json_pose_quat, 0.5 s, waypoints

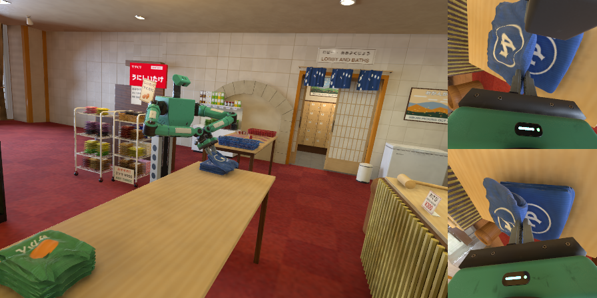R 609 -88 138, 45 33 -83, -79 -28 -55, 5. L 580 3 137, 58 0 -82, -78 -28 -55, 7. Base. Camera 1874 -1575 593, -59 78 -20, 78 62 10
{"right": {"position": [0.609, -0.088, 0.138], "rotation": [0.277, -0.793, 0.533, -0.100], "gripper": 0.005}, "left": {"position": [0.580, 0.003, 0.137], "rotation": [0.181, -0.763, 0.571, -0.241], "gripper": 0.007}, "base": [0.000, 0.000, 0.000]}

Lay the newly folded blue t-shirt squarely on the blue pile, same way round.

{"right": {"position": [0.581, -0.097, 0.114], "rotation": [0.309, -0.787, 0.520, -0.121], "gripper": 0.000}, "left": {"position": [0.551, -0.006, 0.114], "rotation": [0.213, -0.751, 0.566, -0.265]}}
